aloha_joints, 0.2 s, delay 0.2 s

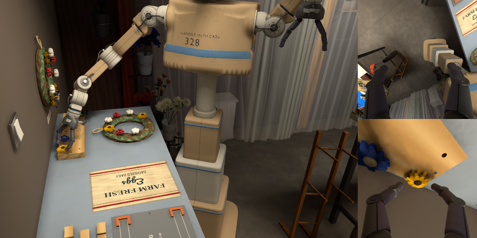R joints 10 45 -12 54 -28 -25 -28, 401 -605 911, 45 -22 -87, 43 90 0, 60, tips 0 -39 146, 0 38 146. L joints -2 146 25 111 -79 58 -139, 273 384 1443, 0 0 -100, 0 -100 0, 126, tips 0 75 146, 0 -74 147. Torso joints 749. Base. Camera 1487 227 1719, -86 -21 -46, -25 97 3
[-0.029, 2.551, 0.439, 1.930, -1.387, 1.018, -2.428, 1.00, 0.000, 0.075, 0.146, 0.000, -0.074, 0.147, 0.167, 0.782, -0.209, 0.945, -0.491, -0.437, -0.480, 0.48, 0.000, -0.039, 0.146, 0.000, 0.038, 0.146, 0.749, 0.000, 0.000, 0.000]

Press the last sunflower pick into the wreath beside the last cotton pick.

[-0.031, 2.552, 0.438, 1.928, -1.386, 1.018, -2.429, 1.00, 0.000, 0.075, 0.146, 0.000, -0.074, 0.147, 0.162, 0.780, -0.209, 0.954, -0.487, -0.444, -0.477, 0.48, 0.000, -0.039, 0.146, 0.000, 0.039, 0.146, 0.749, 0.000, 0.000, 0.000]
